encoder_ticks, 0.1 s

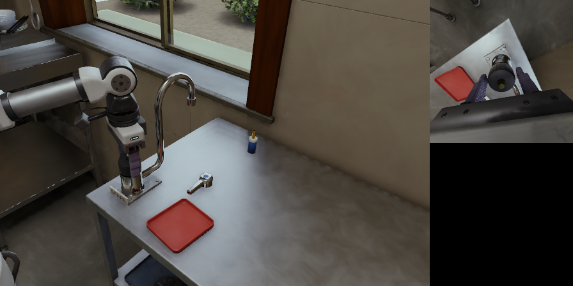R joints -91 96 76 112 79 101 169, 606 256 88, 0 0 -100, 19 98 0, 62. Torso joints 532. Base. Camera 306 -305 584, 60 56 -57, 71 -70 5
1011,3139,2914,3318,2947,3193,3967,62,532,0,0,2048

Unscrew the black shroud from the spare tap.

1014,3142,2916,3315,2947,3197,3965,22,532,0,0,2048
